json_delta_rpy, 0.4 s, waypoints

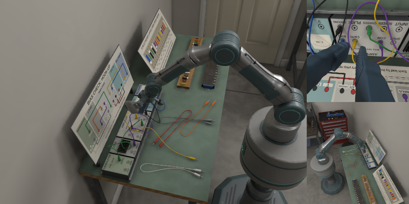R 714 55 149, 36 -5 -93, 21 98 2, 18. Base. Camera 252 995 1328, 26 -63 -73, -94 -33 -5

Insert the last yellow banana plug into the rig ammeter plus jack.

{"arm": {"position": {"x": -77.8, "y": 29.2, "z": 22.2}, "rotation": {"roll": 0.1, "pitch": 15.6, "yaw": 2.8}, "grip": 0.27}}
